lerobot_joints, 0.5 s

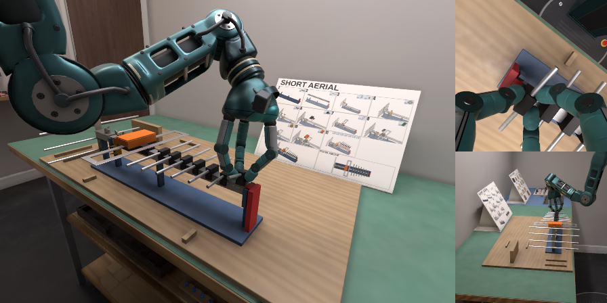R joints 19 5 113 -44 -102 -137, 331 -187 132, -22 -6 -97, -13 99 -3, 15, tips 0 -17 152, 12 7 152, -14 8 152. Torso joints 767. Base. Camera 19 -361 315, 77 51 -38, 56 -82 5
{"j1.pos": 19.3, "j2.pos": 4.7, "j3.pos": 112.8, "j4.pos": -43.6, "j5.pos": -102.2, "j6.pos": -136.9, "grip.pos": 10, "thumb_x.pos": 0.0, "thumb_y.pos": -16.9, "thumb_z.pos": 152.2, "index_x.pos": 12.4, "index_y.pos": 7.1, "index_z.pos": 151.6, "middle_x.pos": -13.9, "middle_y.pos": 8.0, "middle_z.pos": 151.7, "t1.pos": 767.3, "forward.pos": 0.0, "left.pos": 0.0, "turn_left.pos": 0.0}

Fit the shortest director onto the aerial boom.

{"j1.pos": 23.2, "j2.pos": -2.4, "j3.pos": 120.6, "j4.pos": -36.9, "j5.pos": -93.8, "j6.pos": -131.6, "grip.pos": 0, "thumb_x.pos": 0.0, "thumb_y.pos": -7.3, "thumb_z.pos": 147.5, "index_x.pos": 8.6, "index_y.pos": 0.3, "index_z.pos": 148.7, "middle_x.pos": -13.5, "middle_y.pos": 3.3, "middle_z.pos": 150.0, "t1.pos": 767.3, "forward.pos": 0.1, "left.pos": 0.0, "turn_left.pos": 0.0}
